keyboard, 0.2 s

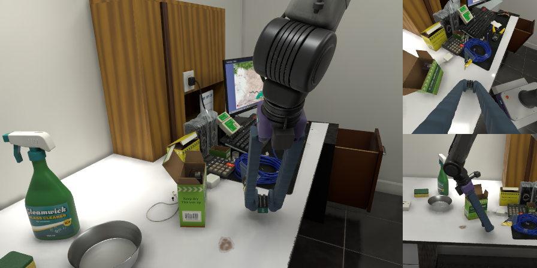R 143 393 574, 4 89 46, 100 1 -9, 25. Camera 449, -1 34 94, 100 3 0

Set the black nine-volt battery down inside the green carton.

> f1 s1 i4 q6 x24
